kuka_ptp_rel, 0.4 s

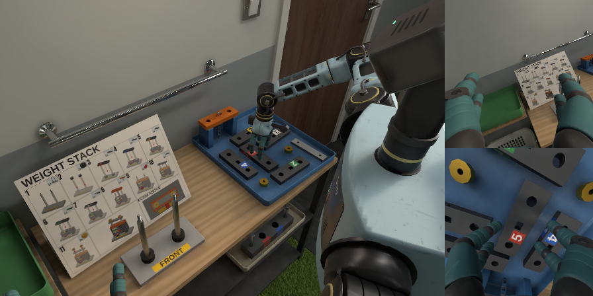R joints 56 92 -86 103 -97 60 108, 353 -476 66, 0 0 -100, 7 100 0, 64, tips 19 -32 131, 19 48 131, -19 33 131, -19 -48 131. L joints 4 20 45 129 -89 83 -142, 443 321 417, 77 -63 -7, -62 -72 -32, 112, tips 19 66 131, 19 -66 131, -19 -66 131, -19 66 131. Torso joints 682. Base. Camera 190 451 871, 24 -71 -66, -94 -34 3

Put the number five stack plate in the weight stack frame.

R: PTP_REL {A1 -1.34, A2 -1.81, A3 -1.05, A4 -2.11, A5 -0.59, A6 -2.33, A7 -0.03}
R: GRIP(64.8)
L: PTP_REL {A1 0.02, A2 0.01, A3 -0.05, A4 -0.02, A5 -0.03, A6 -0.02, A7 0.01}
